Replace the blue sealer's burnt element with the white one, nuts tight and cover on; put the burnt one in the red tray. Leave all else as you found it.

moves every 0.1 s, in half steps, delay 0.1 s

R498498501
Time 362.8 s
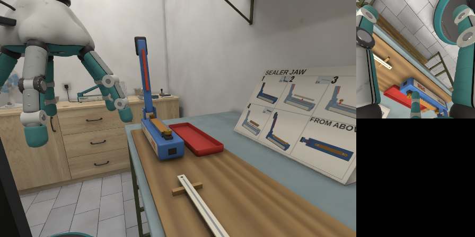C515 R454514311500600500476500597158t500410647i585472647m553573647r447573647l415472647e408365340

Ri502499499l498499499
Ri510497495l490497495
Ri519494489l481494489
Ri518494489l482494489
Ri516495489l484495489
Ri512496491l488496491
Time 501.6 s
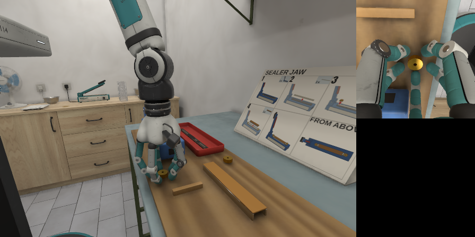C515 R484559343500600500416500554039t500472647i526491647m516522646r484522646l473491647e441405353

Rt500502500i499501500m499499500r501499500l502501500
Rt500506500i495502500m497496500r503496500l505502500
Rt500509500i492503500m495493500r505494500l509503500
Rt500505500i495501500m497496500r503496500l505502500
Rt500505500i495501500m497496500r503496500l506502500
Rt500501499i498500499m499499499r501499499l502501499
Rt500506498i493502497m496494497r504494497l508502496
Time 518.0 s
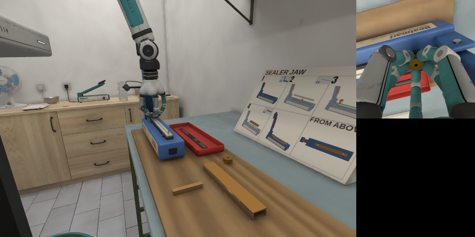C515 R468541425496599511579496561019t500482646i517494646m511514646r490514645l484494645e429387400

R497496499497604514500
R497496499498590513500t500506497i492504496m495493496r503493497l507502497
R497496499500550507500t500501500i499501500m499499500r501499500l501500500
R499494498505516504500t500499500i501500500m501500500r500501500l499500500
R498492497512502504500m501501500
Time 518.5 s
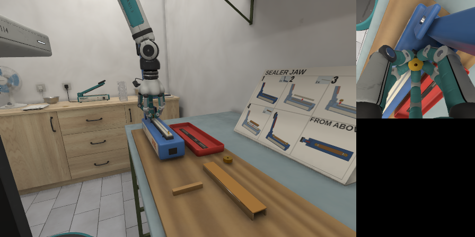C515 R468541425495599512600505496021t500482646i518494646m511515647r490515646l482494646e429387400

R498494497515484502500t500499499i501500499r500500499l500500499
R500496496512444493500m501501499r500500499l500500499
R499496498510412485500t500496500i504498500m502503499r498502499l497499499
R499496498508400481500l496499499
R499498498508396479500r498503499l497499500
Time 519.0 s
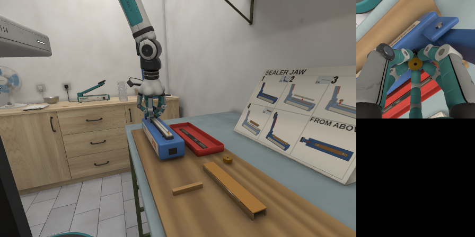C515 R468540425493598519592499540027t500479646i520493646m513517646r488517645l480493645e430387397

R499498498508396479500t500498500r499501500
R498498497507398480500t500498500i502500500r499501501l499500501
R498498497507398480500m503502501l499500501
R499498498508396479500r499501501l499500501
R499498498508396479500i501500501m501501501l499500501
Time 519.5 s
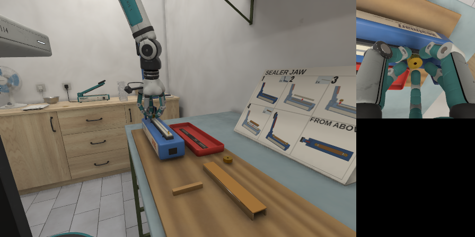C515 R468540425493598519528484595032t500476646i523492646m514519646r486520645l477492645e430387397

R498498497507398480500r499501501
R496500498507398480500
R496500498508398479500
R496498498508396479500
R499498498507398480500t500499501
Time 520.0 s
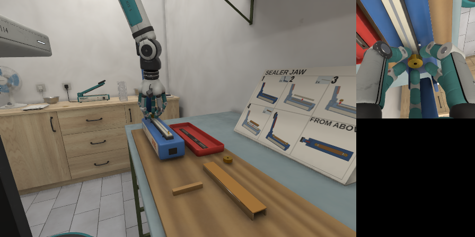C515 R468540425493598520429481568033t500475646i524492647m514520646r485519646l476492646e431387397

R499500498502424485500
R497502499494464490500i499501500
R497502499490492494500t500504500i496502500m498497500r502497500l503501500
R498500501491500496500t500506500i495502500m497496500r503497500l504502500
Rt500506500i495502500r503497500l504502500
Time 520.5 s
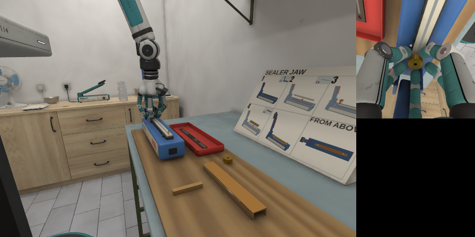C515 R468541425495599514405491531031t500476647i522493647m514519647r485519647l477492647e430387399

Rt500505500i495502500m497496500r503496500l505502500
Rt500502499i498501499m499499499r501499499l501500499
Rt500504497i494502496m497496497r503496497l505501497
Rt500506496i491502495m496494496r504494496l507502496
R499498498499526503500t500505498i494501497m497495498r503496498l505502498
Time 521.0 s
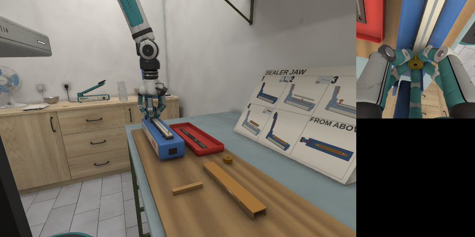C515 R468541425496599513405492531022t500481646i518494646m511515646r489515645l482494645e429387400

R499498498497566507500t500505498i493502497m497495498r503496498l505502498
R499498498496592512500t500507497i491503495m495493496r504494496l507502496
R497498499496600512500i490503495m494493495r505493496l508502496
R498498497496604512500t500509495i488504493m492491493r506491494l510502494
R498496497497604514500t500510495i486505492m491490493r506490494l511502494
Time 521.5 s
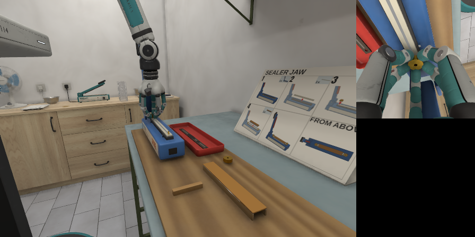C515 R468541425496599512448488584020t500481646i517494646m511514646r490515645l483495645e429387400

R497498499497604514500
R497496499497604514500i487505493
R497496499494604513500l511501495
R499496498495604515500
R499496498497604514500
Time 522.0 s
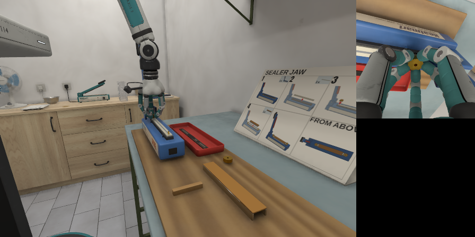C515 R468541425496599511541491591020t500482646i517494646m511514646r490514645l483495645e429387400

R498498497497604514500
R496498498496604512500
R496496498496604512500
R497496499497602514500t500508495i489504493m493492494r505493496l509502495
R497498499499570510500t500503498i495502497m497497497r502497498l504501498
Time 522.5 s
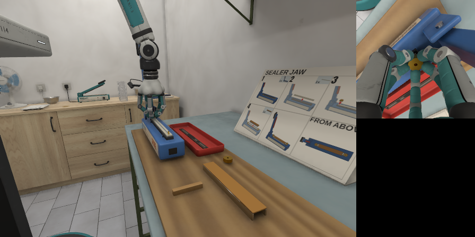C515 R468541425496599511596501527019t500482646i517495646m511514646r490514644l483494645e429387401

R496496498503530505500t500499500i501500500m501500500r501500500l501500500
R498494497508506505500r500501500l500499500
R498494497513496506500t500499500m501500500l500499500
R498494497515464498500t500499500i501499500m500501500r499500500l499499500
R498496497511424487500t500497500i502499500m501502500r499501499l498499499
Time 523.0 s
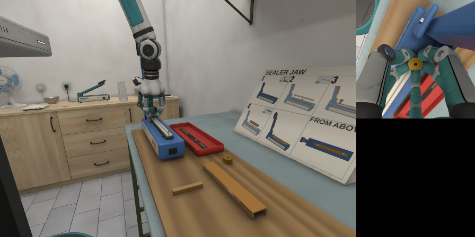C515 R468540425493598518600508500024t500480646i518495646m512515646r488516645l481494645e430387398

R499498498509402480500t500496500i504498500m502503500r499502499l497499499
R499498498509398480500i503499500r499502499
R499498498507398480500
R501498497507398480500t500499500i502499500r499501501l499500501
R499498498508398479500t500499500i502499500m501501500
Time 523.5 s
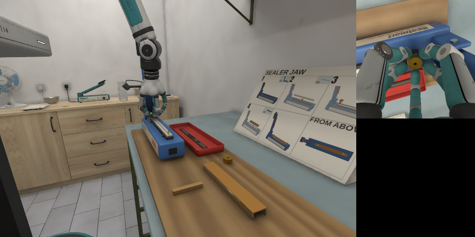C515 R468540425493598519562490578030t500476646i522493646m513518646r486518644l479493644e430387397

R499498498508396479500l499500501
R498498497508396479500m501502500r500501501l499500501
R498498497507398480500l498499501
R498498497507398480500m500501501r499501501
R497498499508396479500m502501501
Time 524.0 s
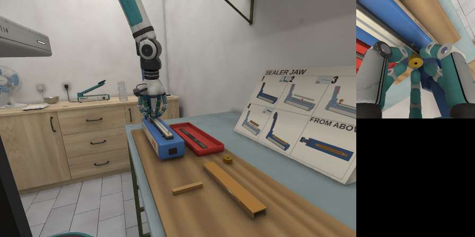C515 R468540425493598519470480593032t500475646i524492646m514520645r486519646l477492646e431387397

R499498498508398479500
R497498499508398479500r500503501
R497498499505406481500
R498500497497444488500
R499502498491480493500t500501500i498501500m499499500r501499500l501501500
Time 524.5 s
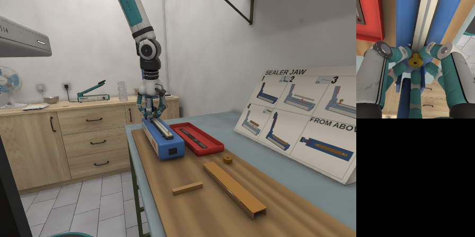C515 R468540425493598519407487533034t500475646i524492646m515520646r485520646l476492646e430387397

R498502501491498496500t500504500i496502500m497497500r503496500l504501500
R498502501493502497500
R499500498496500498500t500504500i495501500m497496500r503496500l504501500
Rt500504500i495501500m497496500r503496500l504502500
Rt500504500i496501500l504502500
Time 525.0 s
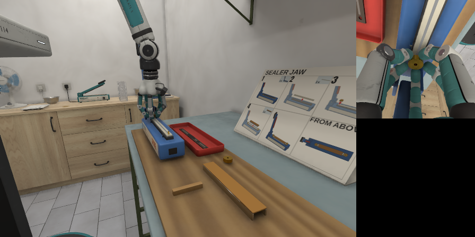C515 R468541425496599512405492531024t500480646i520494647m512517646r488516647l480493646e429387400

Rt500502499i496501498m498497498r502497498l503501498
R499498498500510500500t500504497i492503495m496494496r505493495l506502496
R498498497499546505500t500506496i489503493m495492494r506492494l508503495
R499498498496580509500
R499498498496598512500r505492495l508502496
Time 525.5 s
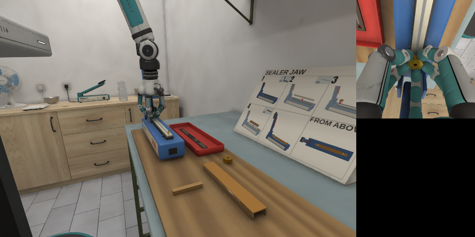C515 R468541425496599512415490551020t500481646i518494646m511514645r490515646l482495645e429387400

R499496498496604512500t500507497i488504494m494492495r506490494l510502495
R498496497497604514500t500508496i487505493m492491494r507489493l511503494
R498496497497604514500t500507496i489504494m493493495r505490494l509502495
R498496497497604514500t500506497i490504495m494494496r504491495l507502497
R496496498496604512500i490503494
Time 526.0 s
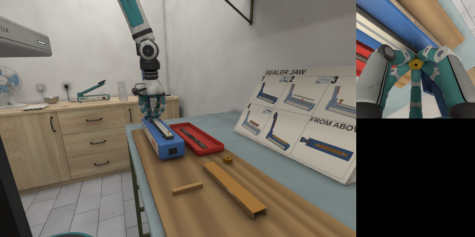C515 R468541425496599512484487598019t500482645i518494646m511514646r490515646l483495645e429387400

R496496498494604513500m494493495l507502497
R496496498495604515500t500507496i488504493m493491494r506490493l509502495
R496498498497604514500t500508495i487504492m493490493r507488492l511503494
R496498498497604514500r507489493
R496496498497604514500r506489494
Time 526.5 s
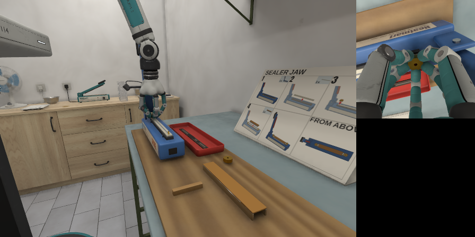C515 R468541425496599511579496561019t500482645i518495646m510514645r490514645l483494645e429387400

R496496498497604514500i487503493m493491494
R496496498497588511500t500505498i492502496m495495497r503493497l506502497
R496496498500550507500t500501500i499500500m499499500r501499500l501500500
R496496498505516504500t500499500i501500500m500501500r500501500l499500500
R498494497510502506500
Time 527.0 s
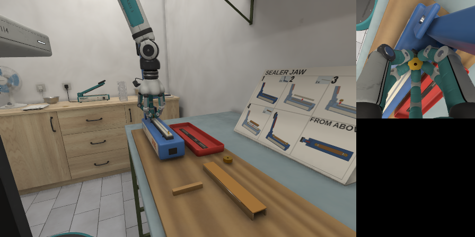C515 R468541425496599512600505496021t500481646i518495646m511515646r490515646l482494645e429387400

R498494497514482503500t500499499i501500499m500500499r499500499l500499499
R498496497513444495500t500498500m501500499l499499500
R499496498510412485500t500497500i503499500m502502499r499501499l498499500
R499498498509398480500t500498500r499501499
R499498498508396479500
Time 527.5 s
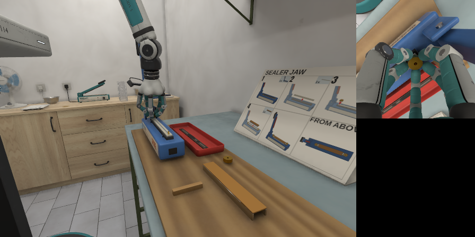C515 R468540425492598519591499541026t500478645i520494646m512516645r488517645l480493645e431387398

R498498497508398479500
R498498497508398479500i501499500m501501501r499501501
R499498498507398480500t500499500i502499500m501502501r499502501l499500500
R499498498507396480500t500498501m501502501r498502501l498500501
R499498498508396479500t500498501m501502501r498502501l497499501
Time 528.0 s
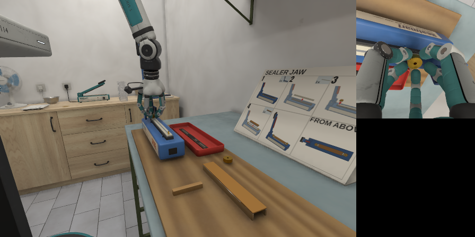C515 R468540425493598519518483597029t500477645i522493646m514519646r487518645l479493645e430387397

R498498497508398479500t500498501i501499501
R496498498507398480500
R499498498508398479500m502501501
R499498498508396479500
R499498498507398480500r500502501
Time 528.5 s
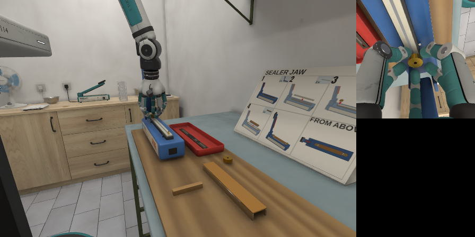C515 R468540425493598520436481575032t500475646i524492647m514520646r486519646l477492646e430387397

R497500499502424485500
R497502499494464490500i499500500m499499500
R497502499490492494500t500503501i496502500m497497500r502497500l503501501
R497502499491500496500t500504501i495502500m497496500r503496500l504501501
R499500498t500505500i494502500m497495500r503496500l504502500
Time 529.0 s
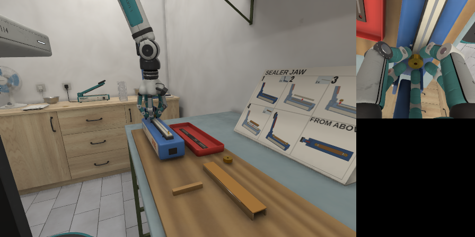C515 R468541425495599514405491531031t500476647i522493647m514519647r486519647l477492647e430387399

Rt500506500i495502500m497496500r503496500l506502500
Rt500504498i495501498m497496498r503496498l505502498
Rt500506496i491503494m495493495r505493495l509503495
Rt500506496i491503494m495492494
Rt500507496i490503494r505494495l508503495
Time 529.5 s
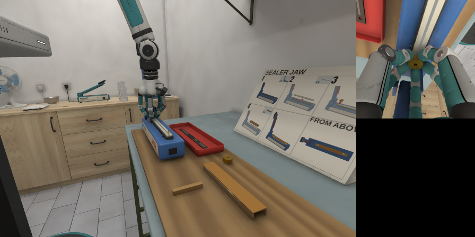C515 R468541425496599513405492531021t500481646i518494647m511515647r489515646l482494646e429387400

R499496498500510500500m495492495r505494496
R498496497499546505500l508502496
R498496497496580509500t500506497
R499496498496598512500t500507497i490504495m494492495r504493496l509501496
R499496498496602512500t500508496i488505493m493490494r506491495l511502494
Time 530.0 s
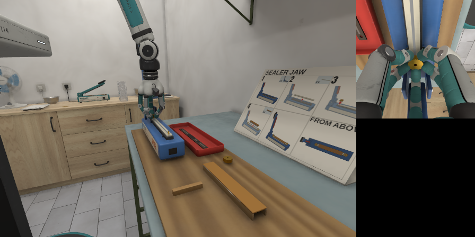C515 R468541425496599512425489566020t500481646i518494646m511514646r490515645l483495646e429387400

R498496497497604514500t500509495i486506492m492489493r506490494l513502493
R498496497497604514500t500508496i488505493m493490493r504491495l511501494
R496496498495604515500t500507497i490505495m494491495r504493496l509501496
R496496498494604513500i489504494
R496496498496604512500m494491494r504492496
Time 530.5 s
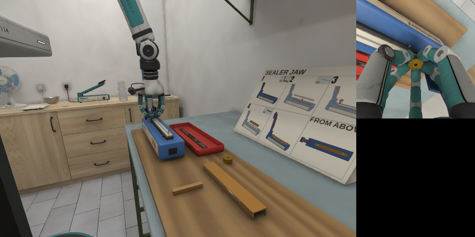C515 R468541425496599512513489599020t500482646i518494646m511515646r490514645l483495645e429387400

R496496498497604514500t500508496i488505493m493489493r505491495l511501495
R496496498497604514500t500509495i487506492m492488492r506490494l512501494
R496498498497604514500
R496498498497604514500
R496496498497604514500
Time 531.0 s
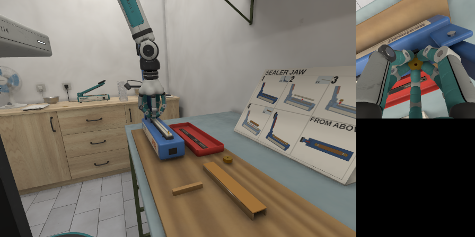C515 R468541425496599512589498545019t500482646i517494646m510514646r490514645l483495645e429387400

R497496499497588511500t500506497i492504496m495493496r504494497l507501497
R497496499500550507500t500501499i499501499m499499499r501499499l501500499
R496496498505516504500t500499500i501500500m500501500r500501500l499500500
R498494497510502506500m501501500
R498494497514482503500t500499500i501500500r499500500l500499500
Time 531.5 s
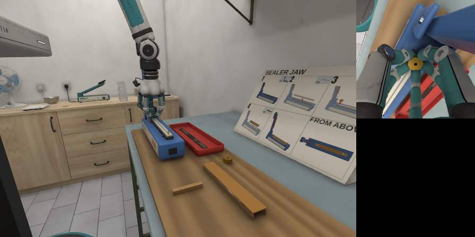C515 R468541425495599514600506496022t500481646i519494646m511516647r489516645l481495646e430387400

R498496497513444495500t500499500i501499500m501500500r499500500l500499500
R499496498511412484500t500496500i504499500m502502500r498502500l497498500
R499498498509398480500r499503499
R499498498507396480500i503499500
R498498497507398480500r500501500l499500500
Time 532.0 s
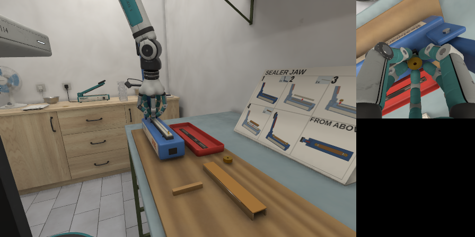C515 R468540425492598519582495558028t500477646i521493646m513518646r487518645l479493646e431387397

R498498497508398479500t500499500i502499500m501502500r499501501l499500500
R499498498508398479500m502502500r499501501
R499498498508396479500r499501501l498500500
R499498498508396479500t500499501r499501501l498499501
R498498497507398480500r499501501
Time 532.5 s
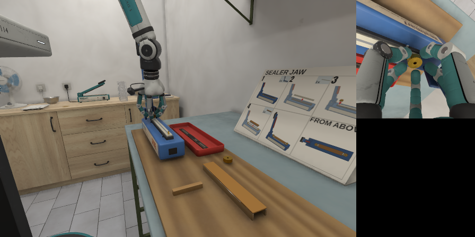C515 R468540425493598519508481598032t500476646i524492646m514520646r486519646l478493646e430387397

R496498498507398480500
R497498499508398479500
R499498498508396479500r500502500
R499498498507398480500
R498500497502424485500
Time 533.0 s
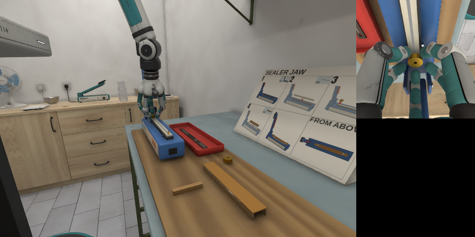C515 R468540425493598520422482561033t500475647i524492646m514520646r485519647l476492647e431387397

R497502499494464490500t500501499
R497502499490492494500t500505499i497501500m498498500r502497500l504501500
R498502501491500496500t500505500i496501500m498497500r503497500l505502500
Rt500504500r503497500l505502500
Rt500504500i496501500m498496500r503496500l505502500
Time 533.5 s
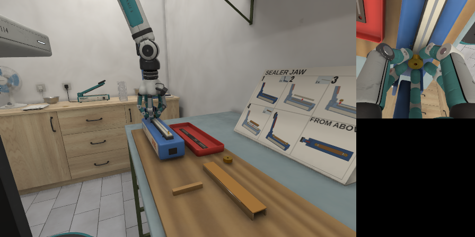C515 R468541425496599513405492531027t500479646i521493646m513518646r487518646l479493647e430387400

Ri496501500m498497500r503496500
Rt500501500i499500500m499500500r500499500l502501499
Rt500504498i494502497m497496497r503496497l506502496
Rt500508495i489504493m493491494r507491493l512504493
Rt500510494i486504492m492489492r508489492l514504492
R498498497i487504493l513504493
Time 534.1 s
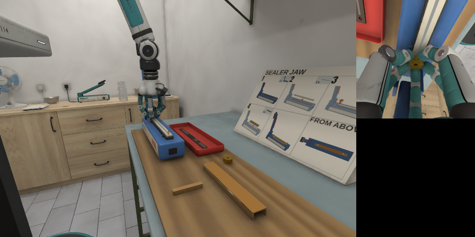C515 R468541425496599513405492531020t500482646i518494645m511515645r490514645l484495646e430387400

hold
Rm493491494
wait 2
R498498497499542505500
R498498497496586509500
R498498497496604512500
R498498497497604514500
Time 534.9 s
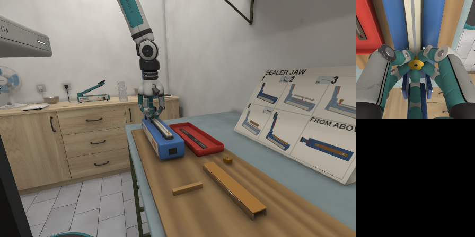C515 R468541425496599512419490558020t500482645i518495645m511515645r489514645l484495646e430387400

R498498497495604515500
R496498498495604515500
R496496498496604512500
R496498498496604512500i487503493r507491494l512502494
R496498498495604515500
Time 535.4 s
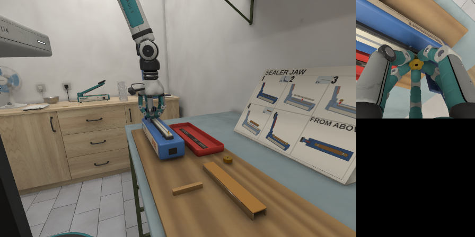C515 R468541425497599512513489599020t500482645i518494646m512515646r490514645l484496645e429387400

R496496498497604514500
R496498498497604514500
R497498499497604514500i487504492m491491493l511501494
R497496499497604514500
R497496499497604514500
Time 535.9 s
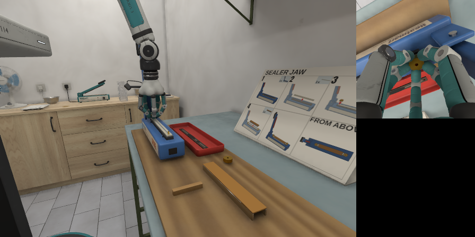C515 R468541425496599511589499545019t500482645i518494646m512514645r491514645l485495645e430387400

R497498499496588512500t500505497i492503495m494494496r504495497l507501497
R497498499500548507500t500501500i498500500m499499500r501499500l501500500
R497496499505516504500t500499500i501500500m501500500r500501500l499500500
R498494497512502504500m501501500r500501500
R499492498515484502500t500499499i501500499l500500499
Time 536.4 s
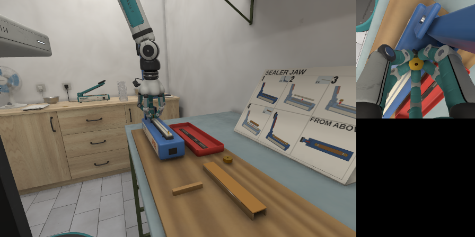C515 R468541425495599514600506496023t500481646i519494646m513515646r489516645l483495646e430387400

R499494498513444495500m500501499r500500499l500500499
R499496498510410485500t500497500i503499500m502502499r499502499l498499499
R499498498508398479500m502502500l498499499
R499498498508398479500
R499498498507398480500l499500500
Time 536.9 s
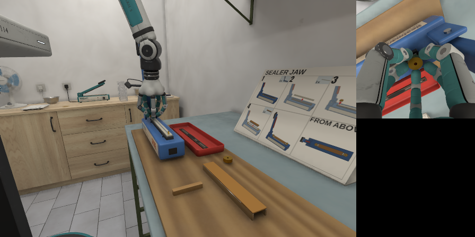C515 R468540425493598519587497549027t500478645i521493646m514517645r488517645l481494645e431387397

R499498498507398480500
R499498498508396479500
R498498497508396479500t500498500i501499500m500502500r499501501l498499501
R498498497508398479500t500498501m500502501
R499498498507398480500t500498501r498502502l497499502
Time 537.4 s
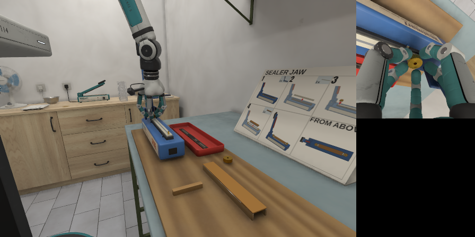C515 R468540425493598519498481598030t500477646i523492646m514518645r488518645l479494645e431387397

R498498497507398480500
R499498498508396479500m501501501
R498498497508396479500
R499498498508398479500r499501500
R497500499502424485500t500499500i501500500
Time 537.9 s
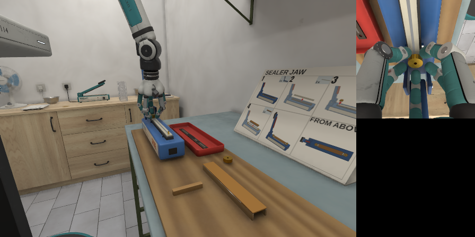C515 R468540425493598520416484553033t500476646i523492646m515520647r486520646l477493647e431387397

R497502499492464491500t500500501m499500500
R497504499490492494500t500504500i498501500m497497500r502497500l504501500
R498502501492500495500t500505500i496502501m497496500l505501500
Rt500506500m497495500r503497501
R499500498497500499500t500505500i496501501m497496500r503497501l505501500
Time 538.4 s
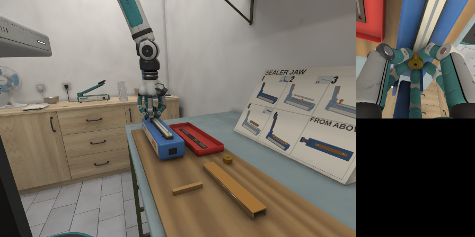C515 R468541425496599514405492530028t500478647i522493646m513518647r486518646l479493647e430387400

Ri496501500r503496500l503501500
Rt500504498i495501498m497495497r503496497l506502497
Rt500507495i491503494m493490493r506492494l511504493
R498500497499526503500i490503494
R498498497498566508500i492503495m495492494r504494495l509503494
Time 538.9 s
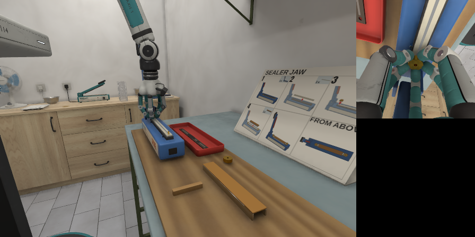C515 R468541425496599512406492532020t500482646i518494646m510515646r489515646l483494646e430387400

R498498497497592511500t500506497i493503496m495492495r503494496l509503495
R498498497496602512500t500507496i491504495m494491494r504493495l510503494
R496498498496604512500t500508496i489504493m491488492r506490494l512503493
R497498499497604514500i488505493l513503493
R497498499497604514500
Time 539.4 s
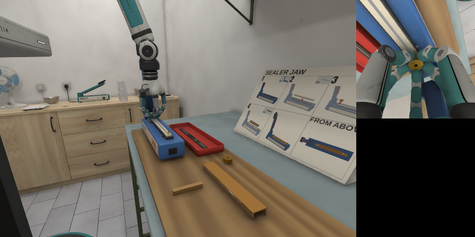C515 R468542425497599512465488593020t500483645i517494645m511515646r490515645l483495645e429387400

R496496498495604515500
R497496499495604515500r505489494
R497498499497604514500
R497496499496606512500
R498496497497606514500r504490495l512504494
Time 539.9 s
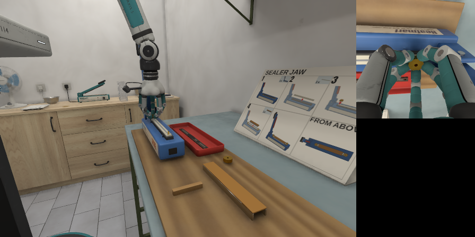C515 R468542425496599511558493581019t500482645i517494645m511515646r490515645l484494645e430387401

R499498498497604514500
R499498498497604514500
R497496499497602514500t500507496i491506494m492489493r503492496l510504495
R497498499498570508500t500503498i496503497m497495497r501497498l504502498
R499498498500528504500t500499500i501500500m501500500r500501500l501500500
